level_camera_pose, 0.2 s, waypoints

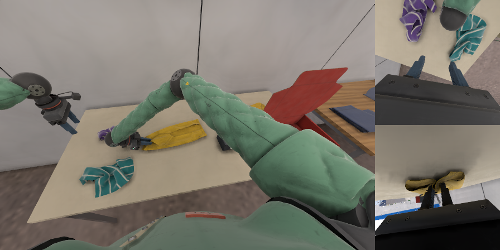R -245 696 458, 76 58 30, -37 0 93, 17. L -520 444 376, 0 100 1, 37 1 -93, 60. Base. Head -9 49. Camera 715, 1 76 66, 100 -1 0
R439674364576558530463500593017 L370611344500600501537501407060 B500500500 E500500

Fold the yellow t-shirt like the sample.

R439674364576558530463500593011
